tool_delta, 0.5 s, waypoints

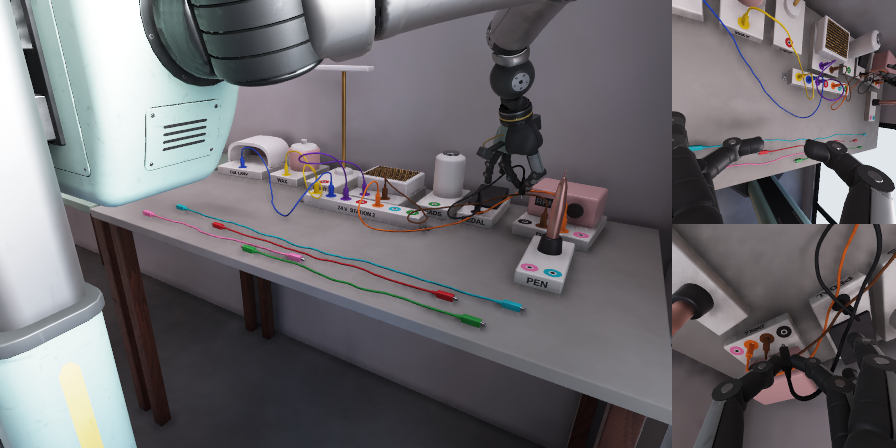R 395 275 871, 32 93 19, -47 -2 88, 6, tips 0 -10 145, 23 77 145, 0 14 147, -23 77 146. L -276 157 1057, 55 83 2, 73 -48 -48, 40, tips 0 30 129, 23 -103 129, 0 -28 131, -23 -102 130. Base. Camera 1180, 0 39 92, 100 1 0

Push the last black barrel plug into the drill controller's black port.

R495496548500500500494t500508497i500499500m500486494r500500500 L500500500499500500501t500500501i500501500m500500500r500500500 B500500500
